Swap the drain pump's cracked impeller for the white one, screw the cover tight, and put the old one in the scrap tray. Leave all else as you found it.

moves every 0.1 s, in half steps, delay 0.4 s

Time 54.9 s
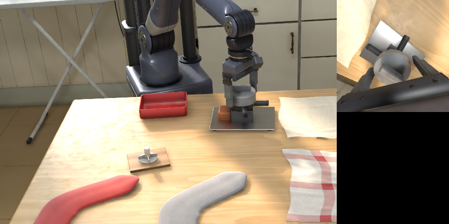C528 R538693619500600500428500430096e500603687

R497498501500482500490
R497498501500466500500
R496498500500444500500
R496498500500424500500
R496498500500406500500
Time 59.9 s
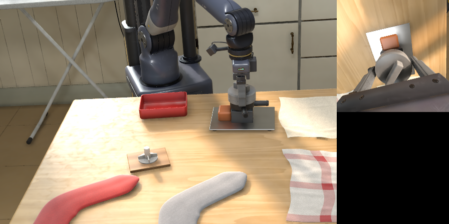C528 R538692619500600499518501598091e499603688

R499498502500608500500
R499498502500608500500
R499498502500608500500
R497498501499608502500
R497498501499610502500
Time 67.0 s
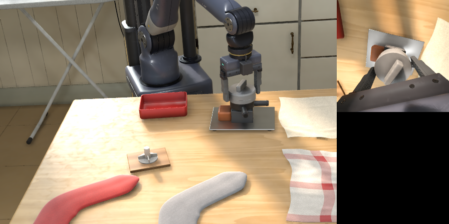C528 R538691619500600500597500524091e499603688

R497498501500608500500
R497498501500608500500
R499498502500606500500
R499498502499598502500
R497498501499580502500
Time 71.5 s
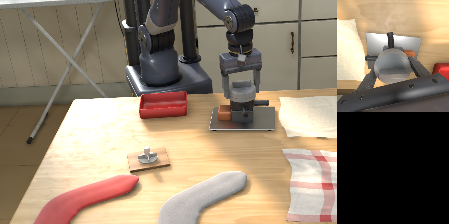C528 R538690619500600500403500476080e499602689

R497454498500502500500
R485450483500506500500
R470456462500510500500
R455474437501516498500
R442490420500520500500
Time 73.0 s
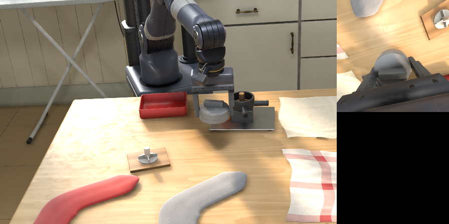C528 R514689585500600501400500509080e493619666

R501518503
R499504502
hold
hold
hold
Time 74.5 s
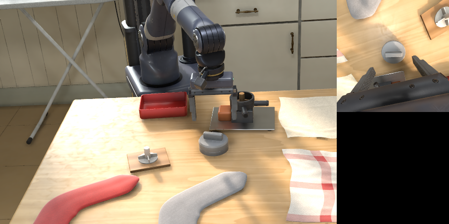C528 R516687587500600499401500511098e493617667

R556498583501490498460
R550500577501492498466
R534508555
R518516531500498500500
R507512512
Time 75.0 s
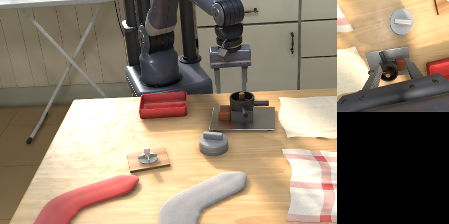C528 R531680609500600499400500501056e496605683

hold
R497498501
hold
R499498502
hold
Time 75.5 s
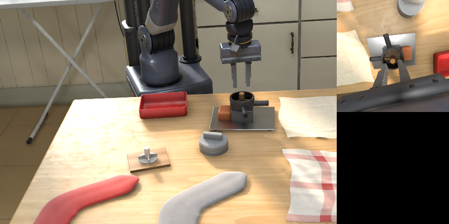C528 R538683619500600499400500498027e498601690

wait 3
R497520501
R497544501
R497550501
R499540502
R499522502
R499506502
hold
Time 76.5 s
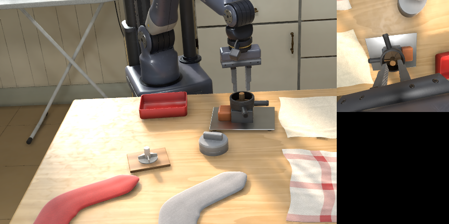C528 R538687619500600500400500498027e499602689

R497498501500500500473
hold
hold
hold
hold
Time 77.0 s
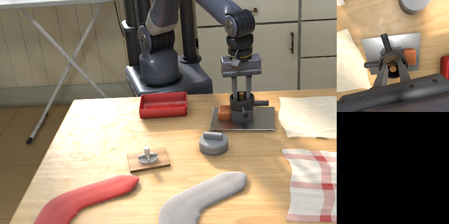C528 R538693619500600500400500498027e500603688

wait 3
R496500502
hold
hold
R496482502
R494460501
R492442502
R483438501
R460452496500504500500
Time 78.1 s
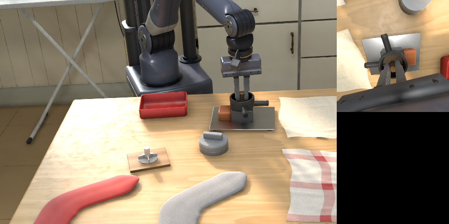C528 R538693619500600500400500498015e500603688

R436470492500508500500
R414486490502514501500
R402494487502522501500
R397500486500526500500
R397504486500528500500
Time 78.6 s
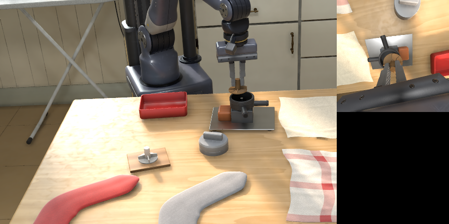C528 R534680618500600499400500499015e496600691

R403520488500528500500
R410540488499526502500
R429564492499524502500
R451582495500520500500
R473586497500512500500
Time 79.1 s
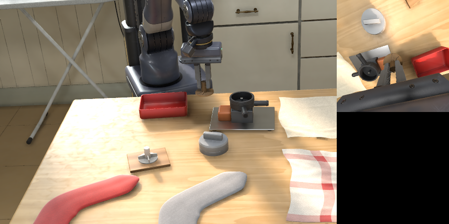C528 R508679614500600500402500520015e486597693

R491578499
R497560501
R499536502497500501527
R499516502
R501504503500500500500
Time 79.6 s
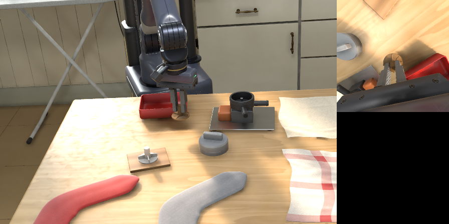C528 R491697612500600501408500539015e481600686

hold
hold
hold
hold
hold
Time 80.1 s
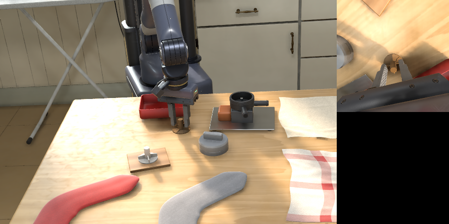C528 R491707612500600500408500539036e482602682

hold
hold
R500498500
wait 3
R499476502
R498448499
R489430484
R478428464
R462448437500502500500
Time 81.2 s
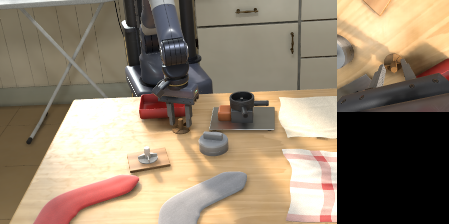C528 R491707612500600500408500539042e482602682

R450478415
R445496405500502500500
R443500404500502500500
R445506408500502500500
R448512414
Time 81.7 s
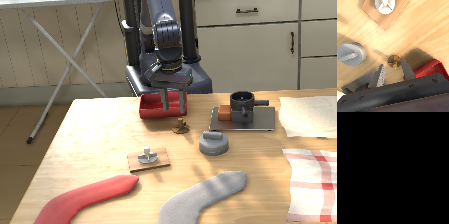C528 R487691604500600500408500539042e479602682

R461516435
R473518457497502501500
R487510480
hold
R502498501500500500500
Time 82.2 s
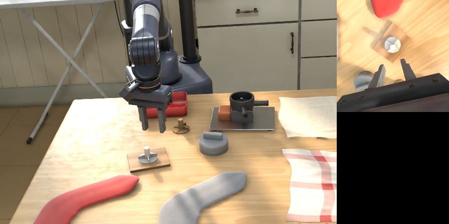C528 R472692578500600501409500541042e474620661

hold
hold
R494522506
R489544510
R490548508
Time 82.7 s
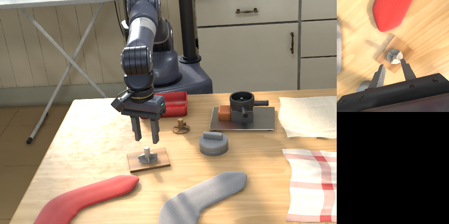C528 R468694572500600500409500542042e472627656

R496540502
R499524502
hold
hold
R499498502500500500460
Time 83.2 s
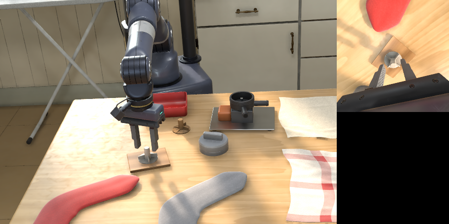C528 R467702573500600500409500542042e471628656

R499498502500500500460
R501498503498500499464
hold
R499498502500500500500
hold
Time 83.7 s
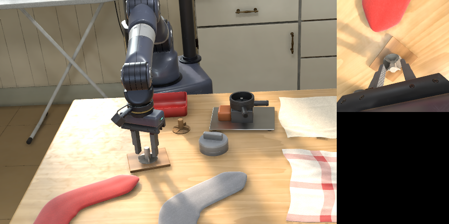C528 R467705573500600500409500542036e471628655

hold
hold
R501476503
R504452505
R522438517500502500500
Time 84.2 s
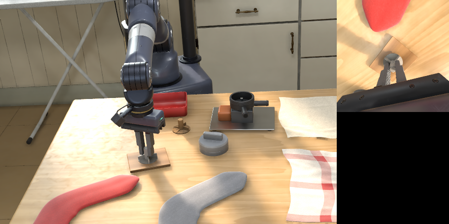C528 R467705573500600500409500542015e471628656

R545444529500506500500
R567454543500508500500
R580466554500510500500
R586470558500512500500
R586470558500514500500
R586472558503514499500
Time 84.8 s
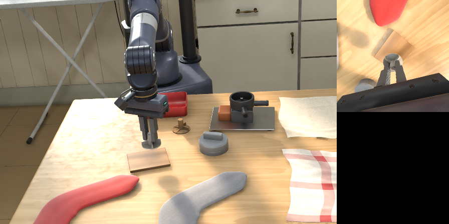C528 R472694576500600500410500544015e474622660

R586472558503512499500
R586474558500512500500
R586476558500514500500
R588480559500514500500
R590484560501512498500
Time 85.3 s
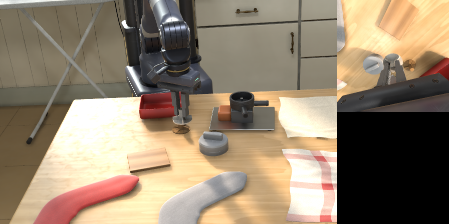C528 R495686591500600500416500554015e484609673

R587490561501510498500
R584496559500510500500
R571506548500508500500
R556516539501506498500
R532524521
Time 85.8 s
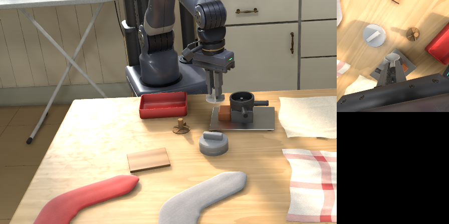C528 R520680607500600500423500564015e492602685

R511528509
R501518503
hold
hold
R497500501
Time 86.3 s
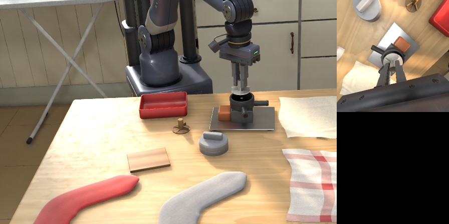C528 R538683619500600500427500569015e498601690

R497504501
R497508501
R497508501
R497508501
R499510502
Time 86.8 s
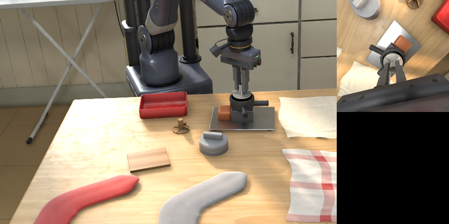C528 R538686619500600500427500569015e498601689

R499510502
R499508502
R497508501
R497508501
R499508502
